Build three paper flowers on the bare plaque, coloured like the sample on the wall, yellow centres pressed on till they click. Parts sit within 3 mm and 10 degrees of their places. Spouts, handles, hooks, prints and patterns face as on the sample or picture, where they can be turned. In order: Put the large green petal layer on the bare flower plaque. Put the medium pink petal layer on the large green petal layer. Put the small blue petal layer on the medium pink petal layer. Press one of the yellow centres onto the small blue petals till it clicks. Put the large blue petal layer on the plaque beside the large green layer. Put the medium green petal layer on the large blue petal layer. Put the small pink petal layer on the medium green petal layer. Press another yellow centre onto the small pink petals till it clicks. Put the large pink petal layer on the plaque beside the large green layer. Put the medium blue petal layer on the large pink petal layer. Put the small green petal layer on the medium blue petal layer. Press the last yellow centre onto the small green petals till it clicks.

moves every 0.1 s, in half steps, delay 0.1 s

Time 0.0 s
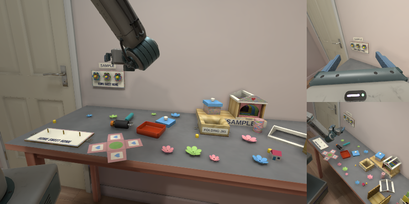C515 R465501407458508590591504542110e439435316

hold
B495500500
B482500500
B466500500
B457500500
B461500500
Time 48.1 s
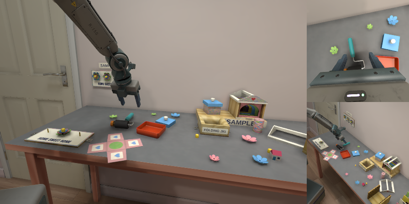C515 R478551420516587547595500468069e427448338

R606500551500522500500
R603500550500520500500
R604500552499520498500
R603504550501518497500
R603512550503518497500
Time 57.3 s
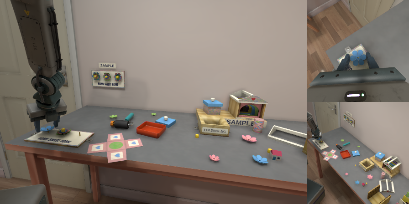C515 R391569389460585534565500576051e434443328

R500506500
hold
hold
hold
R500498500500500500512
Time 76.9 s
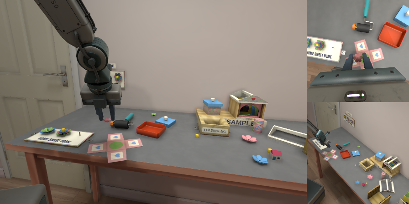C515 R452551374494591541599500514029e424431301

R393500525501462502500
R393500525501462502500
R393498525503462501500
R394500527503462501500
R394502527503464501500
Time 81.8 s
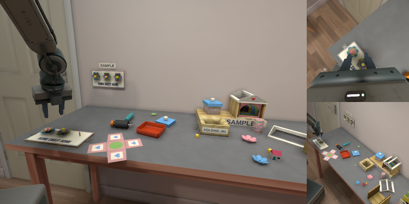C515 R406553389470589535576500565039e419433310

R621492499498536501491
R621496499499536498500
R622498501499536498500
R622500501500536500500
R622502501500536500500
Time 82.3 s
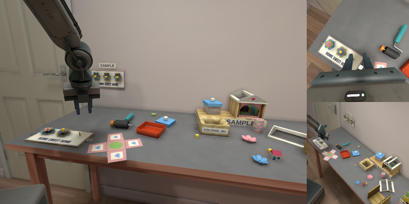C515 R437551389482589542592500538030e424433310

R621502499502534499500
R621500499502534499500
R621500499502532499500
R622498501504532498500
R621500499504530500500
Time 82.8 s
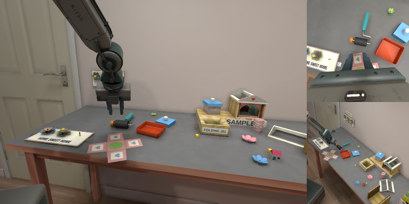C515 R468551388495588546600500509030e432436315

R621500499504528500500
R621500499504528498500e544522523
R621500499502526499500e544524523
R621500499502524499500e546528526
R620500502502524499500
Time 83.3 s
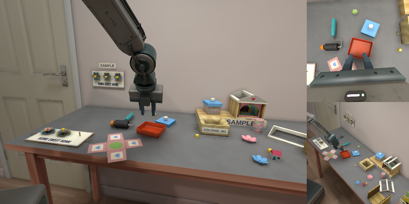C515 R500551388507587549599501485030e443442321

R619502500502524499500
R619508500500522500500
R618518498500520500500
R613528500501518497500
R595540499501516497500
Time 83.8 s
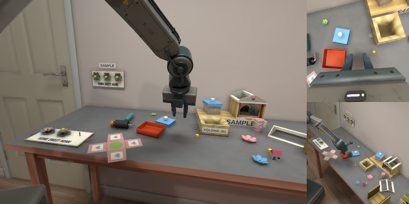C515 R530554388516587547594501466030e457453330

R570548501502512499500
R541548500
R522544500502504499500
R509532501499502498500
R503520501
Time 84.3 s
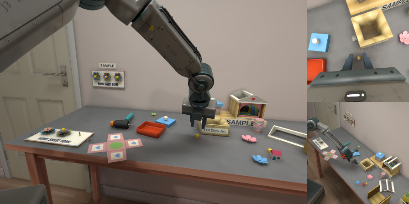C515 R544565388520586546591501459030e466463334

R498512501
R500506500
R500502500
R500500500
hold
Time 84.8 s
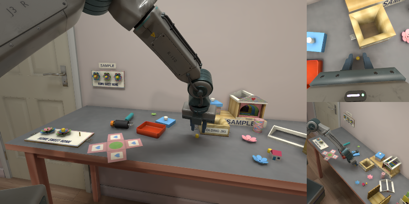C515 R544568388520587546591500459030e467463335

hold
R497506499
R497512499
R497516499
R499516498
R499514498
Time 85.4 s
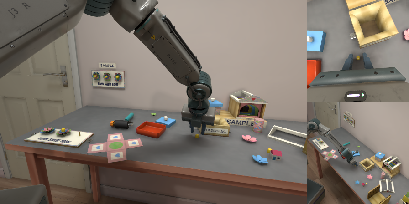C515 R543570388520587546591500459030e468464335

R500512500
R498510501
hold
R500502500
hold
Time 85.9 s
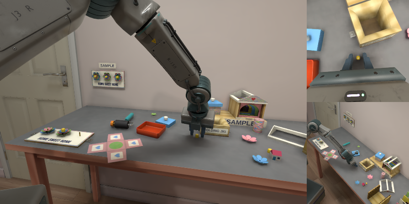C515 R543573388520587546591500459030e468465335

hold
hold
R500500500500500500470
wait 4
R500498500
R500494500
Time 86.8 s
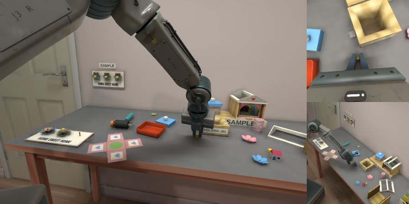C515 R543573388520587546591500459013e469465335

R500490500
R498484501
R498478501
R496468500
R490454498
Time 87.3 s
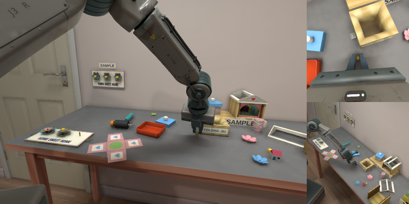C515 R543568388520587546591500459013e466463334

R473444498
R452438500500498500500
R429444502500496500500
R409454501500494500500
R394468501500492500500
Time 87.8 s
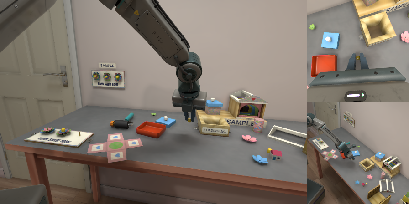C515 R529554388520586546592500461013e453451330

R390480501500490500500
R388490502500490500500
R388496502499490503500
R386500502499490503500
R386500502498488501500
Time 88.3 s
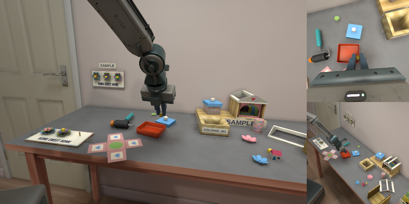C515 R501551388515586548595500469013e439440321

R386502502498486501500
R388500502498484501500
R388502502498484501500
R385500501498484501500
R385500501498482501500
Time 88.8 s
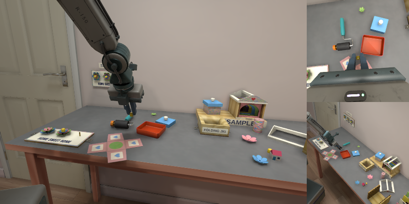C515 R471551389509587548598500482013e428435313

R386500502498482501500
R386500502498480501500
R385502501498480501500
R385500501498478501500
R386500502500478500500
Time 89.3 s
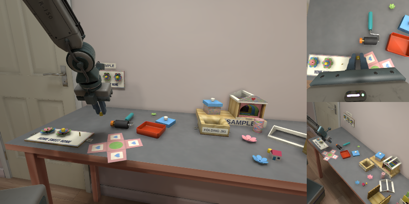C515 R442551389501588548600500499013e420432307

R386500502501478502500
R386500502501476502500
R386504502501476502500
R386508502502476499500
R392512502503478501500
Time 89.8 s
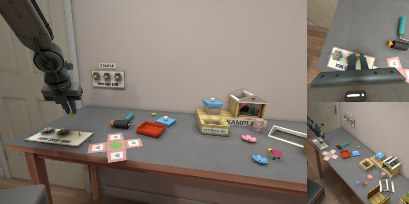C515 R412552390491587548598499520013e415432306

R401518502503480501500e504506524
R426526501500484500500e526510535
R454524500500490500500e548512536
R472516501501494502500e558512530
R478512500501496502500e553514528
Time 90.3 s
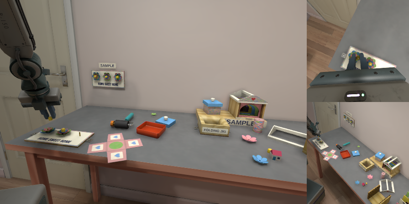C515 R396558390485587547595499531013e422434314

R478516500501496502500e543516530
R481522501503496501500e541520535
R487524501e537522536
R494520500500498500500e529518529
R497514499e519512518
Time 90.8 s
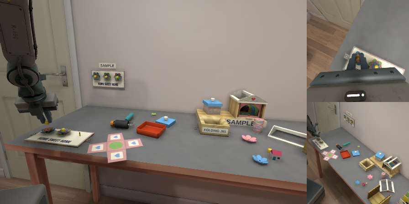C515 R392563390483586547594500534013e432439322

R500508500e511508511
R500506500e505504507
hold
hold
hold
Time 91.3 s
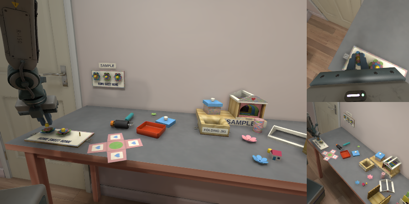C515 R392564390483587547594500534013e433440324

R499504498
R499508498
R502510499
R502510499
R500510500
R500510500
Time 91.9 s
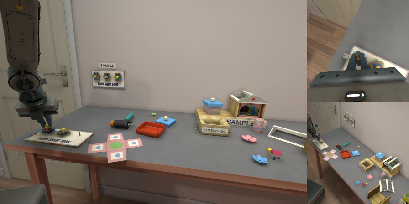C515 R392566389483587547594500534013e436442326

R501508502
hold
R500502500
hold
hold
R498508501
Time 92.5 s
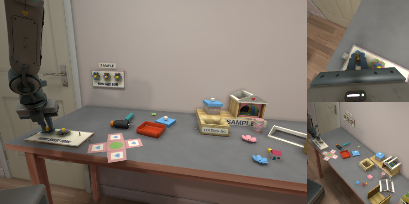C515 R392567389483587547594500534013e437443328

R499514503
R497520503
R498526505
R498528505
R498530505
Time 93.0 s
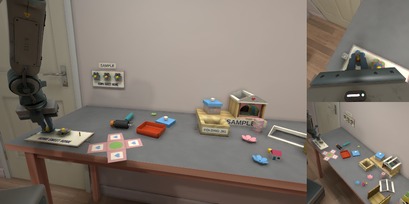C515 R392568390483586548594499534013e439445329

hold
hold
hold
R499516503
R500508500
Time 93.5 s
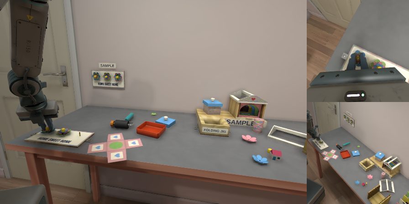C515 R392569390483586548594499534013e439445330

R500502500
R499498498
R499496498
hold
hold
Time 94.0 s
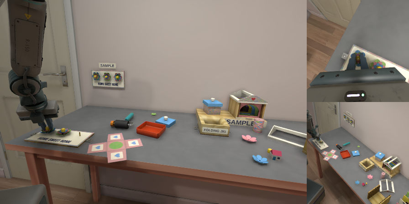C515 R392569390483587547594500534013e438444329

R499496498500500500511
R499494498
R499492498
R500492500
R503486501
R502478499
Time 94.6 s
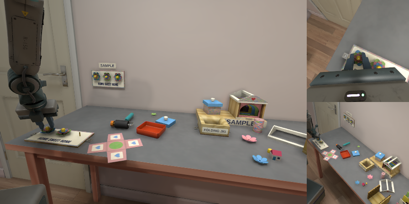C515 R392567389483586547594500534024e436442326

R504466498
R508458499500502500500
R517462499498504501500
R522476500497506499500
R525486498497506499500e449484472
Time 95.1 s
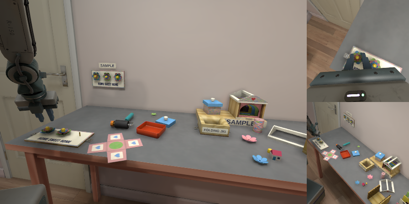C515 R394558389484587547595500532024e424435315

R523486499500508500500e446486470
R524482501500508500500e449490472
R528482499500508500500e456492473
R559482497497516499500
R594480495496526500500
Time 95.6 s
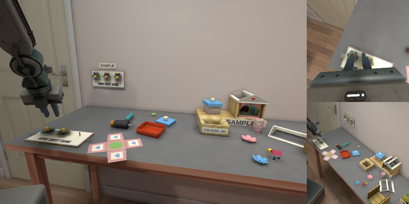C515 R401554389487587547597500526024e413432307

R618484496496532500500
R622492496496534500500
R622498496495534498500
R620500495495532498500
R618502496497532499500
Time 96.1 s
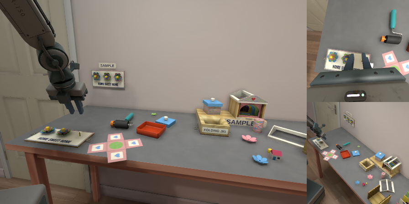C515 R430551388501589546600500498024e415432306

R620502495498532501540
R618502496498532501540
R618500496499530498540
R618500496499528498512
R618500496500528500500
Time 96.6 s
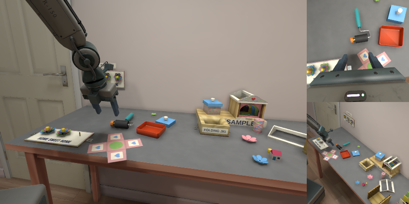C515 R461551387513590542596500471069e419434313

R618500496500528500500
R618500496499526498500
R618500496501524497500
R616500497502522499500
R616500497502522499500
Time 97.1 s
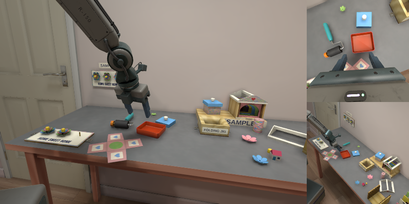C515 R491551386522590539586500450069e427440324

R616500497500522500500
R616500497500520500500
R617498494498518501500
R615498495498518501500
R613500496498516501500
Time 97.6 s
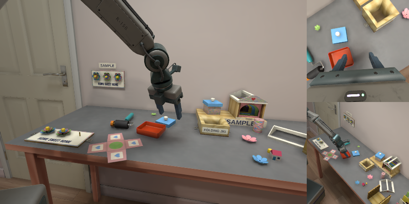C515 R521551385528590533576500435069e439450337

R615500495498516501500
R617500494498516501500
R614500498498514501500
R613498496500514500500
R615498495500512500500
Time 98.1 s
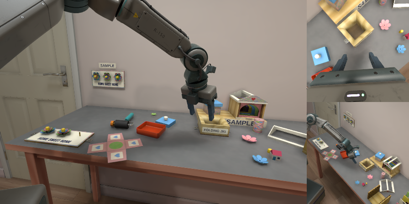C515 R550551384530591528567500426069e456465345

R615498495501512497500
R618500496501512497500
R616498497501512497500
R613506496501510497500
R603518498503508497500
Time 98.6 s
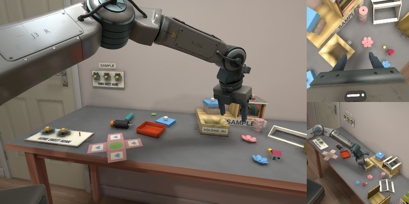C515 R580551383534591524558500419069e479487342

R577540498503506497500
R548560500503504497500
R523560503
R510550502
R503534501
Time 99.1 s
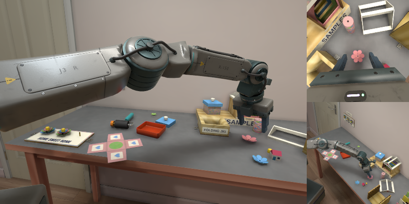C515 R594564382536590524555500417069e491505336

R498522501
R500512500
R500508500
hold
hold
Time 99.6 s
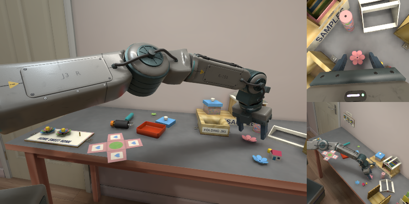C515 R594568382536590524555500417069e491506337

hold
R496504502
R493512503
R493516503
R498516501
R500516500
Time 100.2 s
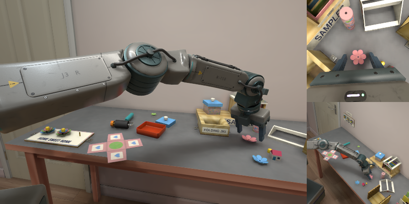C515 R593571383536590524555500417069e490506338

R500514500
R500508500
R500504500
hold
R500500500
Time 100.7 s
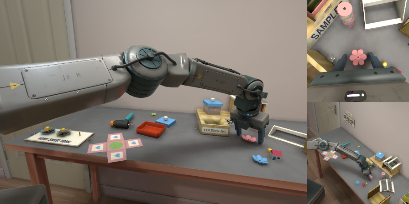C515 R593573383536590524555500417069e491507338

hold
hold
R500500500500500500486
hold
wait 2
R500498500500500500496
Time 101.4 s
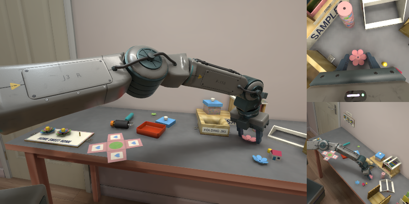C515 R594574383536590524555500417055e491507338

hold
R500500500
R500494500
R500486500
R500476500
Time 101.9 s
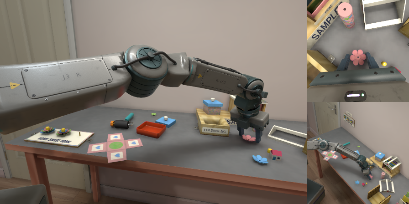C515 R593572383536590524555500417051e491506338

R497466499
R493454499
R483440501
R468428501500498500500
R448432500498496501500
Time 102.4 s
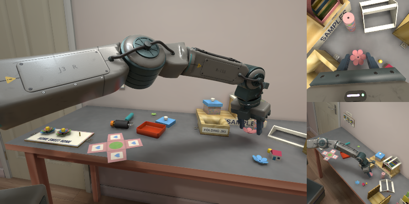C515 R591561383536590524555500417051e486496339

R431446501499496503500
R416468501499496503500
R400486501499494503500
R390494501498494501500
R387500500497492503500
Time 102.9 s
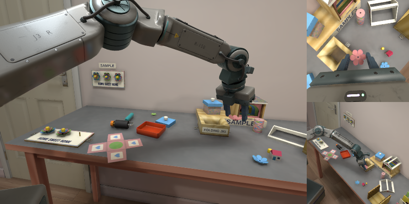C515 R571551383534590525559500419051e466473344

R389502499499492503500
R390502501500492500500
R390500501500492500500
R390500501500490500500
R391502498500490500500
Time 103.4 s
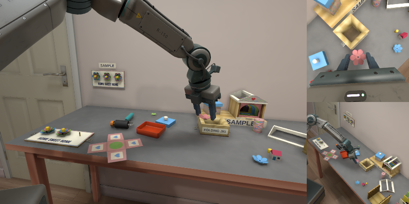C515 R542551383532590528565500424051e447456341

R389502499502490499500
R390500501502488499500
R390500501500488500500
R390500501500486500500
R390502501500486500500
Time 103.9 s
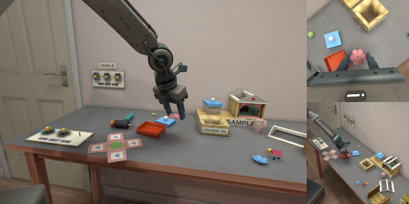C515 R514551383531590532572500431051e431444332

R390500501498484501500
R388500502498484501500
R388500502499482503500
R389502499499482503500
R390502501498480501500
